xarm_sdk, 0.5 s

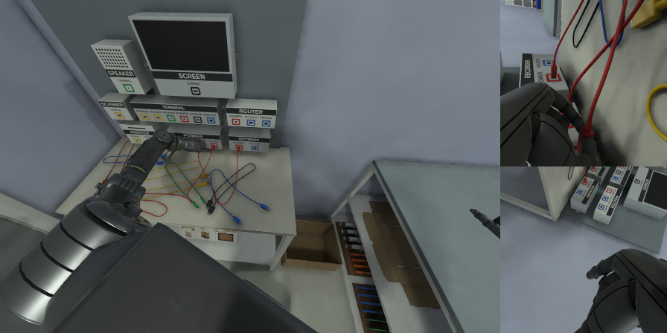R 501 -359 1153, 90 -8 -42, 9 100 0, 61, tips 13 -11 103, 13 89 104, 5 37 63, -9 34 56, -18 33 50. L 518 560 911, 59 27 -76, -41 91 0, 2, tips 16 -29 91, 15 -48 92, 6 -38 51, -8 -37 46, -19 -36 42. Base. Head 30 50. Camera 119 39 1498, 56 32 -76, 50 -87 0
right.set_servo_cartesian([500.8, -359.1, 1152.9, 179.8, 65.0, 174.9])
right.set_gripper_position(642)
right.move_thumb(12.7, -10.6, 103.2)
right.move_index(13.0, 88.8, 103.9)
right.move_middle(4.8, 37.0, 62.7)
right.move_ring(-8.6, 34.0, 55.6)
right.move_little(-18.1, 32.5, 49.9)
left.set_servo_cartesian([518.1, 560.0, 910.7, 179.9, 40.2, -156.0])
left.set_gripper_position(23)
left.move_thumb(16.1, -28.5, 90.9)
left.move_index(15.2, -48.4, 92.2)
left.move_middle(5.6, -38.2, 51.2)
left.move_ring(-8.3, -36.8, 46.1)
left.move_little(-18.5, -36.1, 41.5)
base.move(0.0, 0.0, 0.0)
head.move(30.0, 49.7)

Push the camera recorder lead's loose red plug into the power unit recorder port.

right.set_servo_cartesian([501.1, -359.1, 1152.8, 179.8, 65.1, 174.9])
right.set_gripper_position(641)
right.move_thumb(12.5, -10.3, 103.3)
right.move_index(13.8, 89.0, 104.3)
right.move_middle(4.7, 36.4, 63.2)
right.move_ring(-8.7, 34.0, 56.1)
right.move_little(-17.9, 32.5, 49.8)
left.set_servo_cartesian([530.2, 562.0, 911.8, 180.0, 39.7, -156.4])
left.set_gripper_position(0)
left.move_thumb(17.0, -41.7, 83.0)
left.move_index(18.2, -34.5, 83.2)
left.move_middle(5.5, -38.2, 52.2)
left.move_ring(-8.4, -37.0, 45.9)
left.move_little(-18.3, -35.6, 43.0)
